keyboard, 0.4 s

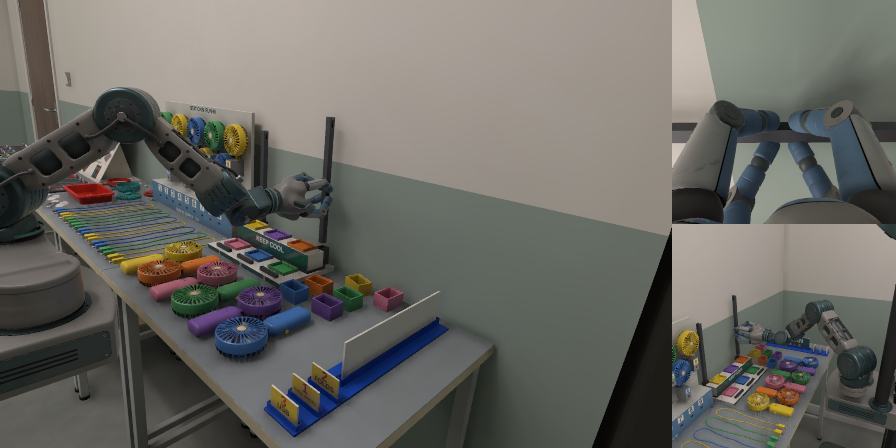R -15 245 1054, 70 1 72, -51 71 49, 20, tips 0 -19 156, 20 0 156, 0 20 156, -20 0 156. Base. Camera 464, 2 30 95, 100 -7 0

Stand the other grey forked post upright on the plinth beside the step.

> d1 f2 w2 x15
